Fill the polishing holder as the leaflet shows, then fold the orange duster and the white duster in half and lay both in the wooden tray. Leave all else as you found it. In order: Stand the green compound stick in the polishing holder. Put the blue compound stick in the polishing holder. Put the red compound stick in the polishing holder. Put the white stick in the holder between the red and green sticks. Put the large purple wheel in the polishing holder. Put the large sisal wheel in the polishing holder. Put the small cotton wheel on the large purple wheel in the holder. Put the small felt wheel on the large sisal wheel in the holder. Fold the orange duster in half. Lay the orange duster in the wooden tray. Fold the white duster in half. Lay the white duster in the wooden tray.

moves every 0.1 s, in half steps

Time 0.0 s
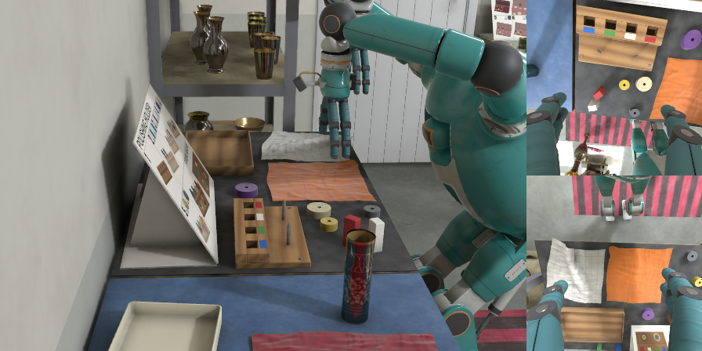C522 R560604665501600500513500401126t500425646i512574647m488574647e556559737 L535608564499600500487500599126t500575645i512426647m488426647e603564536

hold
B502502505
B508507516
B515514532
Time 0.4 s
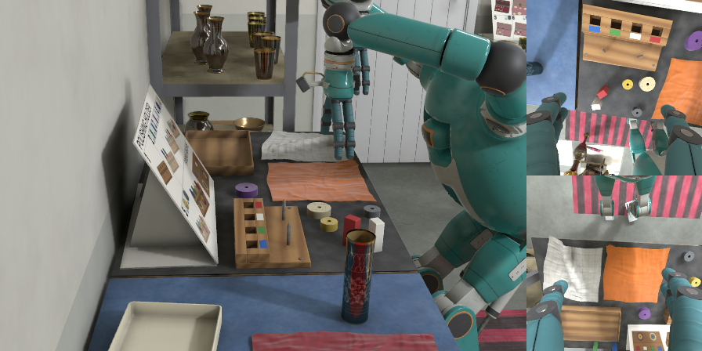C522 R558603660500600500516500401126t500425646i512574647m488574647e553559734 L536607559499600500484500599126t500575645i512426647m488426647e605564533

B522521547
B528527559
B531530566
B532531569
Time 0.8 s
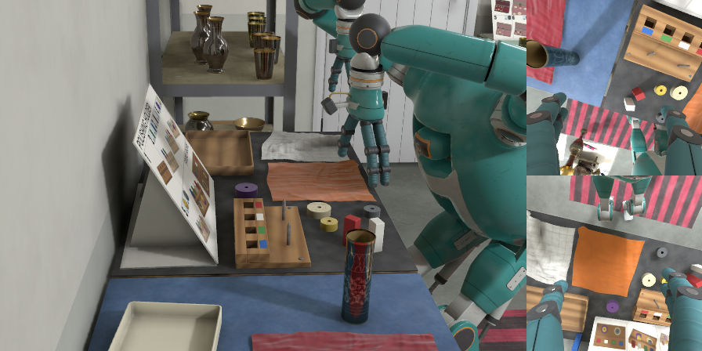C522 R549604629501600500534500406126t500425646i512574647m488574647e533559704 L546608525499600500466500594126t500575645i512426647m488426647e617564515

B531531569
B529529564
B526526556
B521520545
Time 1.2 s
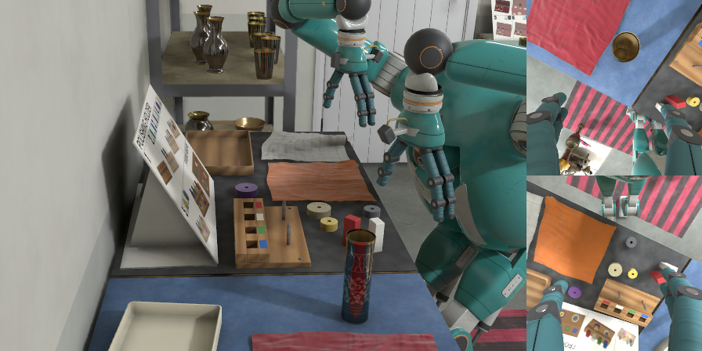C522 R547604596501600501551500414126t500425646i512574647m488574647e516559666 L563608494499600500450499586126t500575645i512426647m488426647e635564496

B514513530
B506505514
hold
hold
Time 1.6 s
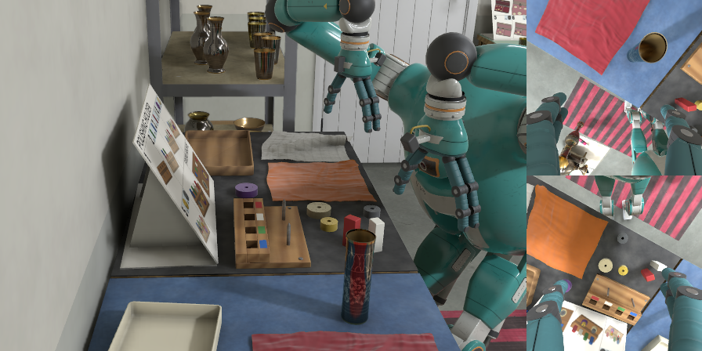C522 R548604590500600501554500416126t500425646i512574647m488574647e513559654 L567608488499600500446500584126t500575645i512426647m488426647e642564491

hold
hold
hold
hold
hold
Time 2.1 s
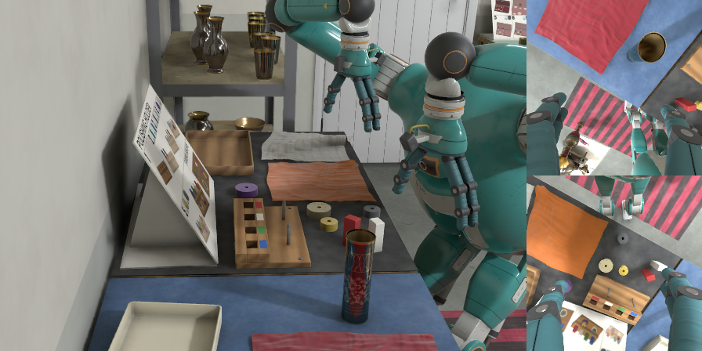C522 R547604590500600500554500416126t500425646i512574647m488574647e513559654 L567608488499600500446500584126t500575645i512426647m488426647e641564491

R482504512498502501500t500502501i500499501m500499501 Lt500498501i500502501m500502501
R463510527498506504500t500508503i500494502m500494502 Lt500490504i500508503m500508503
R447514540498508504500t500504501i500498501m500498501 Lt500495500i500505500m500505500
R438516545498508504500t500511503i500491502m500491502
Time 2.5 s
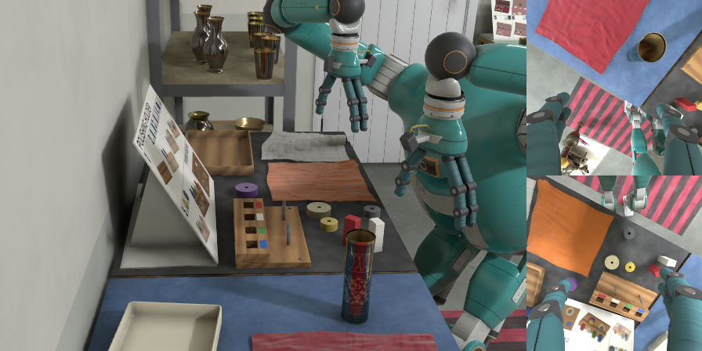C522 R541605595498600499551500414123t500430648i512570648m488570648e511562662 L567608488499600500446500584120t500569648i512431648m488431648e641564491

R435516547497510505500t500498498i500500499m500500499 Li500501498m500501498
R435516547498510507500t500500498i500499499m500499499e500518570 Lt500499499i500502499m500502499
R437516546498510507500t500498497i500500498m500500498e504516566 Lt500497499i500504499m500504499
R437516546497510505500t500502499e505522563 Lt500496500i500505500m500505500
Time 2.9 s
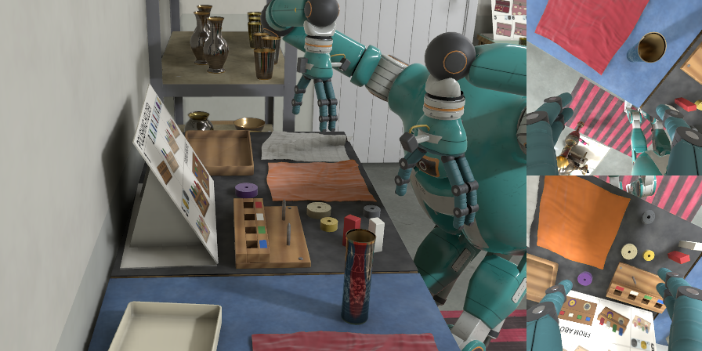C522 R527609605494600497544500410119t500432646i512568648m488568648e511566677 L567608488499600500446500584116t500568646i512434647m488434647e641565491

R435516547497510505500t500504499i500497499m500497499e506524562 Lt500496500i500505500m500505500
R435516547498508507500t500504500i500496500m500496500e511518558 Lt500496500i500505500m500505500
R437516546498508507500t500503500i500496500m500496500 Li500505500m500505500
R437516546499510506500t500503500i500496500m500496500 Lt500494500i500505500m500505500
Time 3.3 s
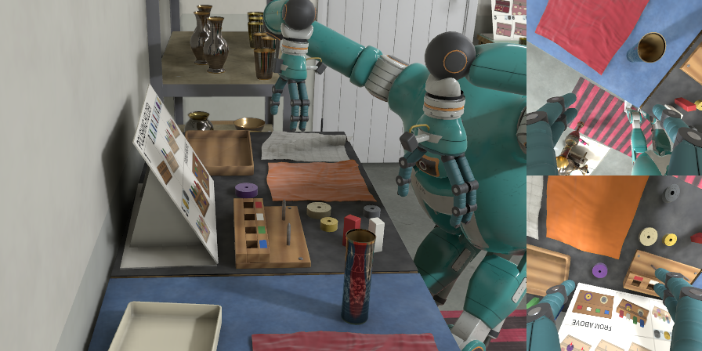C522 R513613615490599495538500408110t500436646i512564647m488564647e513571690 L567608488499600500446500584105t500563646i512440647m488440647e641564491

R435516547499510506500i500496500m500496500 Lt500497500i500505500m500505500
R434516546498510507500t500506500i500496500m500496500 Lt500494500i500505500m500505500
R437516546498510507500t500508500i500496500m500496500 Lt500498500i500505500m500505500
R437516546498510507500t500506500i500496500m500496500 Lt500494500i500505500m500505500
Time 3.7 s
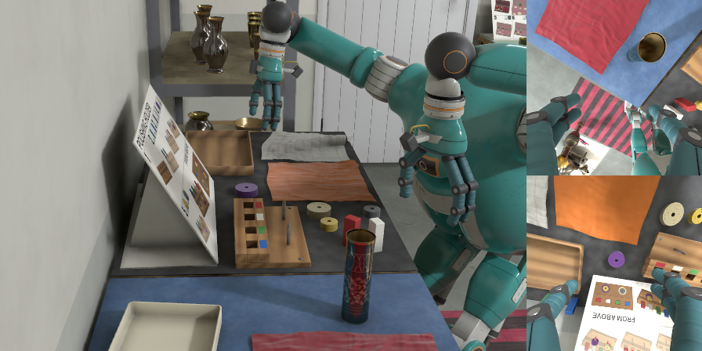C522 R498616625486599495531500405100t500442646i512559647m488559647e516575700 L567608488499600500446500584094t500557646i512446646m488446646e641564491

R437516546498510507500t500506500i500496500m500496500 Lt500494500i500502500m500502500
R435516547499510506500i500492500m500492500 Lt500491501i500508501m500508501
R437516546501508507500t500505500i500496500m500496500 Lt500500499i500504500m500504500
R437516546499508508500i500496500m500496500 Lt500495500i500505500m500505500
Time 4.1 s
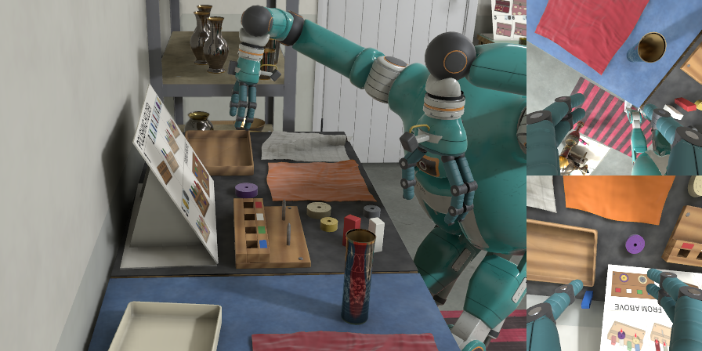C522 R484620635481598495525500403087t500448646i512552647m488552647e519578706 L567608488499600500446500584081t500551646i512452647m488452647e641564491

R437516546498510507500t500506500i500495500m500495500 Lt500494500i500504500m500504500
R437516546498510507500t500504500 Lt500493500i500505500m500505500
R437516546501510507500t500506500i500495500m500495500 Lt500493500i500505500m500505500
R437516546501510507500i500495500m500495500 Li500505500m500505500
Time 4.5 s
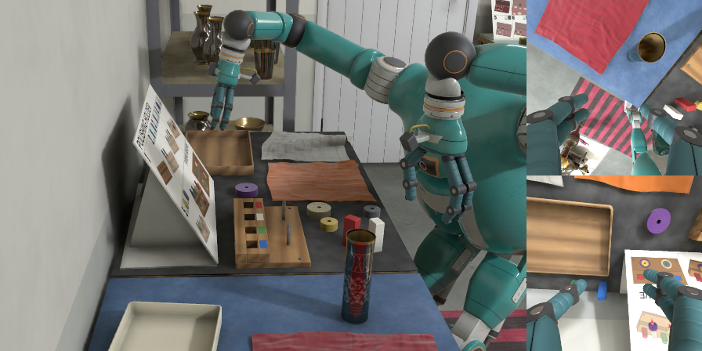C522 R470623645476597496517500401077t500453646i512548647m488548647e521580710 L567608488499600500446500584071t500545646i512457647m488457647e641564491

R436516544498510507500t500505500i500495500m500495500 Lt500499500i500505500m500505500
R435518547498510507500i500495500m500495500 Lt500496500i500505500m500505500
R437518546501508507500t500505500i500495500m500495500 Lt500495500i500505500m500505500
R437516546501508507500i500495500m500495500 Li500505500m500505500
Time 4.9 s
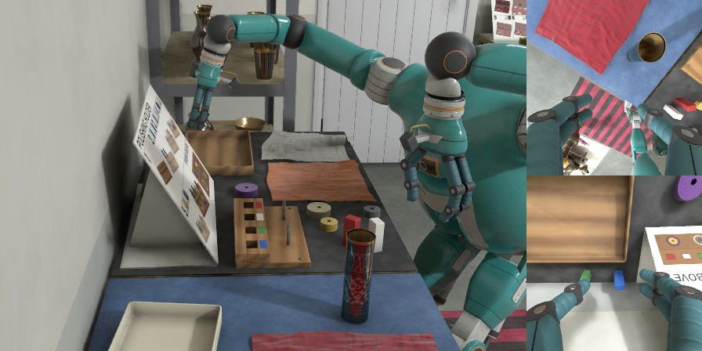C522 R456627655471596497510500401067t500458646i512542647m488542647e522581712 L567608488499600500446500584061t500540646i512462647m488462647e641564491

R438516545501510507500t500504500i500495500m500495500 Lt500495500i500505500m500505500
R437518546501510507500t500505500i500495500m500495500 Lt500495500i500505500m500505500
R436520544498510507500t500505500i500495500m500495500e492500491 Lt500495500i500505500m500505500
R436522544498510507500t500505500i500495500m500495500 Lt500495500i500505500m500505500
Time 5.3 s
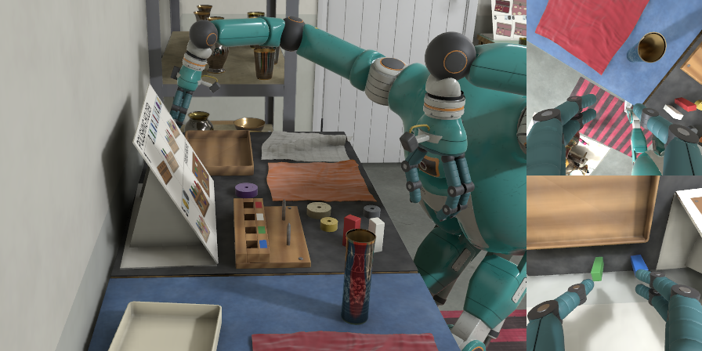C522 R442631665467594499503500400056t500464646i512537647m488537647e521582710 L567608488499600500446500584050t500534646i512468647m488468647e641564491

R440524543501508507500t500505500i500495500m500495500 Lt500495500i500505500m500505500
R446532541502508506500t500504500i500495500m500495500 Lt500494500i500505500m500505500
R463530527501506504500t500503499i500497499m500497499 Lt500494500i500505500m500505500
R480524514500504503500t500513497i500490498m500490498 Lt500495499i500504499m500504499
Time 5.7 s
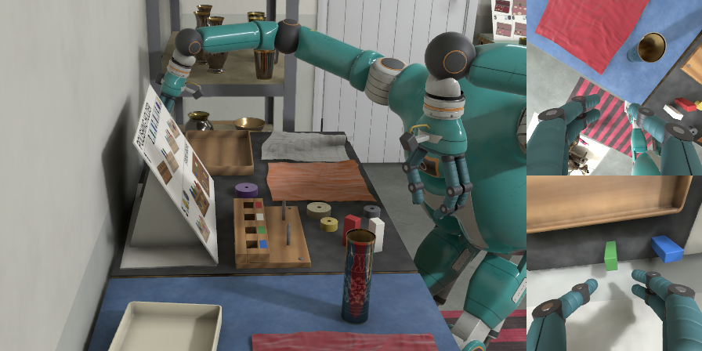C522 R431637673464593501497500400046t500468646i512532647m488532647e518584708 L567608488499600500446500584037t500528646i512473647m488473647e641564491

R493512503t500505499i500497499m500497499 Lt500486496i500511497m500511497
R498504501t500511498i500492499m500492499 Lt500494498i500504499m500504499
Rt500494501i500503501m500503501 Lt500502501i500499501m500499501
Ri500503501m500503501 Lt500506502
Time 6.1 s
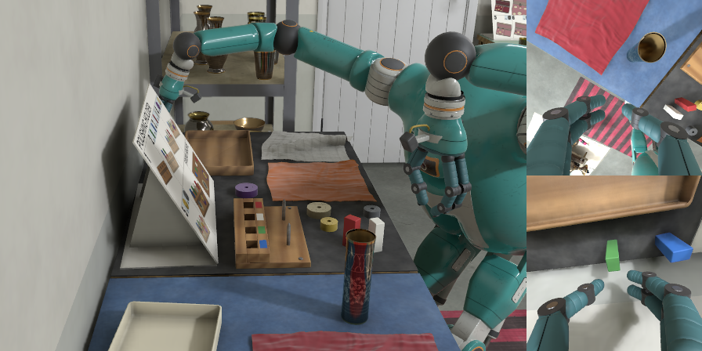C522 R430639674463593501497500400030t500477644i512525645m488525645e518584707 L567608488499600500446500584024t500520644i512479646m488479646e641564491

Rt500492502
R500502500500498500500t500497501i500501501m500501501
R504518499500490500500
R507536499500484500500
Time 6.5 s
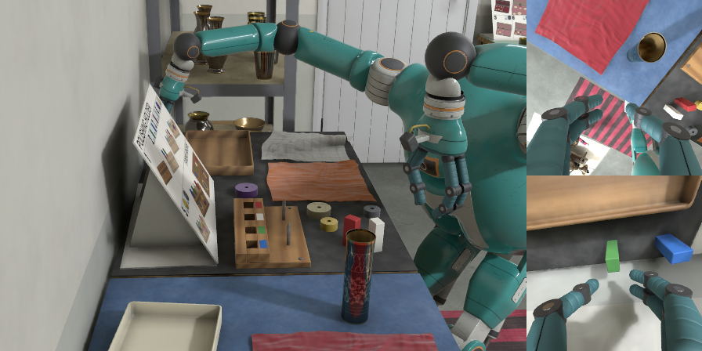C522 R430640674463593500500500400042t500470645i512529647m488529647e518584708 L567608488499600500446500584031t500525645i512476647m488476647e641564491

R504544499500488500500t500505499i500496499m500496499
R502546499t500503500i500497500m500497500
R502542499t500506499i500494499m500494499
R502534499t500500501i500499500m500499500
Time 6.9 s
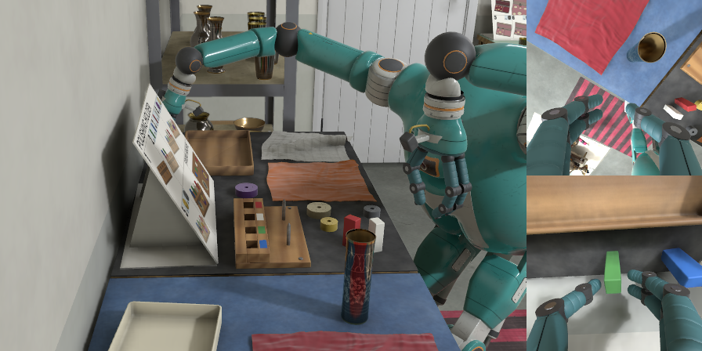C522 R431649673463593498505500400034t500474645i512526647m488526647e518586709 L567608488499600500446500584031t500525645i512476647m488476647e641564491

R500520500
hold
hold
Rt500505499i500496500m500496500
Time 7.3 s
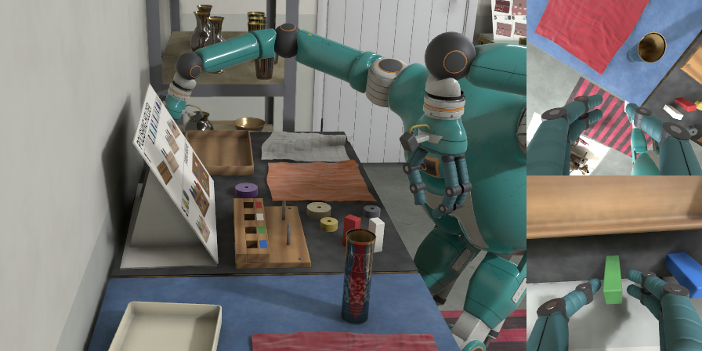C522 R431652673463593498505500400035t500473646i512525646m488525646e518587709 L567608488499600500446500584031t500525645i512476647m488476647e641564491

Rt500513499i500488500m500488500
Rt500513500
Rt500503499i500498499m500498499
Rt500512494i500491496m500491496
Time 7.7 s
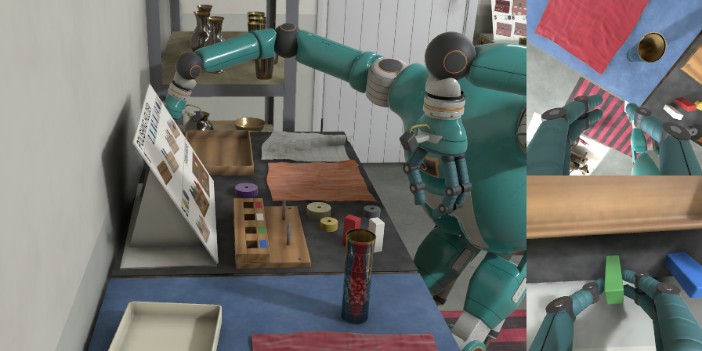C522 R431652673463593498505500400019t500482646i512518646m488518646e518587709 L567608488499600500446500584031t500525645i512476647m488476647e641564491

Rt500524487i500482492m500482492
Rt500531483i500476489m500476489
Rt500528485m500477490
Ri500472488m500486494
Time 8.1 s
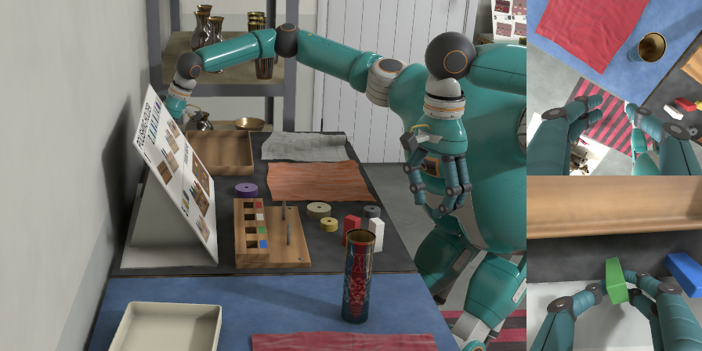C522 R431652673463593498505500400007t500488643i512518646m488507643e518587709 L567608488499600500446500584031t500525645i512476647m488476647e641564491

Rt500523487i500473488m500491496
Rt500518491i500477491m500496499
R500498500t500517492i500478491m500496499
R500476500
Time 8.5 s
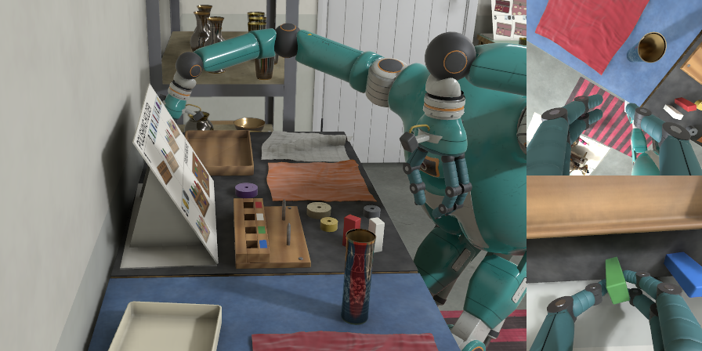C522 R431651673463593498505500400008t500488643i512518646m488508644e518587709 L567608488499600500446500584031t500525645i512476647m488476647e641564491

R500448500
R503420497
R509402492500496500500t500518491i500476490m500494498
R523400481500490500500t500521489i500474489m500492497
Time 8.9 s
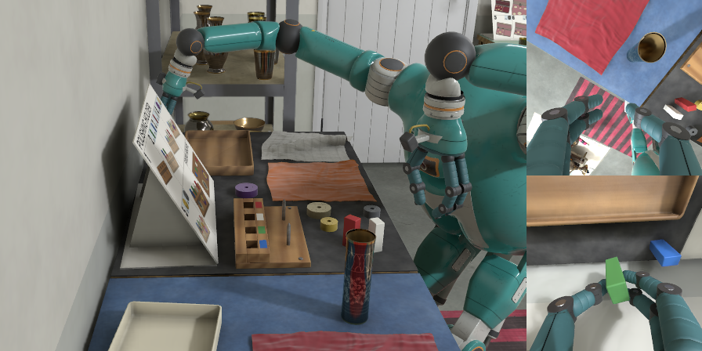C522 R432633672463593497507500400008t500488643i512518646m488508644e519584709 L567608488499600500446500584031t500525645i512476647m488476647e641564491

R538408467500484500500t500524487i500472487m500489496
R555428450501478502500t500525486i500470486m500489495
R569450439500474500500t500526485i500469485m500488494
R577476433500470500500m500488495
